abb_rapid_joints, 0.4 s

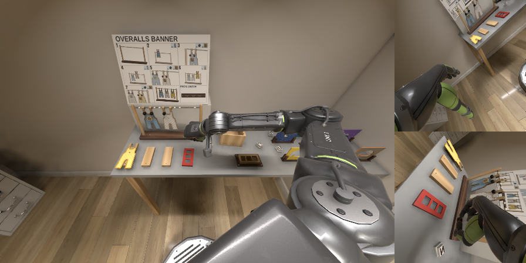R joints 72 67 -85 123 44 -53 15, 475 -244 88, 31 -30 -90, 69 72 0, 4, tips 18 33 106, 18 59 108, 6 45 63, -10 42 56, -22 42 51. L joints 137 106 -108 104 106 -89 -32, 327 483 239, 0 -1 -100, -81 58 -1, 96, tips 15 12 123, 21 -106 124, 4 -106 125, -13 -107 122, -28 -104 102. Torso joints 438. Base. Head -30 44. Camera 92 -40 562, 63 -36 -69, -49 -87 0
T_ROB_R: MoveAbsJ [71.7,67.0,-84.6,123.3,44.0,-53.2,14.9], vmax, fine, tool0;
T_ROB_R: g_MoveTo 4.4;
T_ROB_R: Set_thumb [17.8,32.8,106.3];
T_ROB_R: Set_index [18.4,59.0,108.1];
T_ROB_R: Set_middle [6.2,45.4,62.7];
T_ROB_R: Set_ring [-9.7,42.0,56.0];
T_ROB_R: Set_little [-22.0,41.6,50.7];
T_ROB_L: MoveAbsJ [136.9,106.5,-107.6,104.1,106.1,-88.7,-31.8], vmax, fine, tool0;
T_ROB_L: g_MoveTo 96.0;
T_ROB_L: Set_thumb [15.0,12.0,123.1];
T_ROB_L: Set_index [21.1,-105.6,124.2];
T_ROB_L: Set_middle [4.0,-106.2,125.3];
T_ROB_L: Set_ring [-12.5,-106.9,121.5];
T_ROB_L: Set_little [-28.1,-104.4,102.2];
Set_torso [438.5];
Set_base [0.0,0.0,0.0];
Set_head [-29.6,44.0];

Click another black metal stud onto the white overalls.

T_ROB_R: MoveAbsJ [69.0,45.9,-86.6,114.7,34.3,-59.1,22.5], vmax, fine, tool0;
T_ROB_R: g_MoveTo 0.0;
T_ROB_R: Set_thumb [18.0,37.6,103.4];
T_ROB_R: Set_index [20.1,52.7,104.9];
T_ROB_R: Set_middle [6.2,45.5,62.7];
T_ROB_R: Set_ring [-9.8,42.2,55.9];
T_ROB_R: Set_little [-21.5,41.2,51.0];
T_ROB_L: MoveAbsJ [136.9,106.6,-107.7,104.2,106.1,-88.7,-31.9], vmax, fine, tool0;
Set_base [0.2,-0.1,0.0];
